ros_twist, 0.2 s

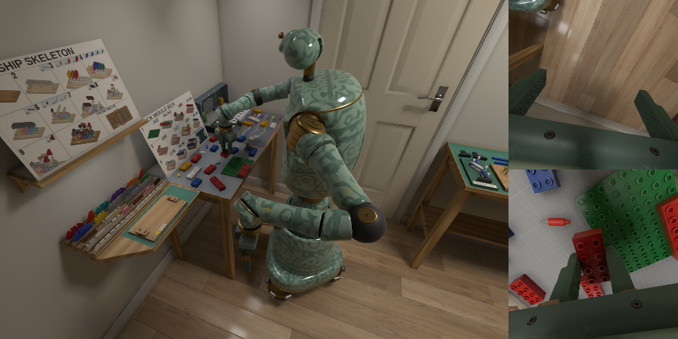R 451 -103 79, 2 0 -100, -89 45 -2, 31. L 215 470 83, 0 -1 -100, 0 100 -1, 110. Base. Camera 121 941 792, 14 -78 -61, -98 -18 0

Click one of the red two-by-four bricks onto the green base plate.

right_twist: {linear: {x: -0.279, y: -0.028, z: -0.010}, angular: {x: 0.01, y: 0.03, z: 0.75}}
right_gripper: {position: 0.000}
left_twist: {linear: {x: 0.000, y: 0.000, z: 0.000}, angular: {x: 0.00, y: 0.00, z: 0.00}}
left_gripper: {position: 0.110}
cmd_vel: {linear: {x: 0.000, y: 0.000}, angular: {z: 0.00}}
